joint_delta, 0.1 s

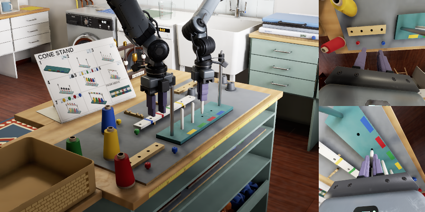R joints 54 15 -115 99 -60 -40 112, 223 -46 110, 0 0 -100, -87 50 0, 11. L joints 61 73 -122 128 -40 -40 -66, 181 318 185, 0 0 -100, -25 -97 0, 33. Torso joints 712. Base. Camera -615 1397 742, 55 -75 -37, -81 -59 -1

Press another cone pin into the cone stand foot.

R499499500498502500498489 B500500500
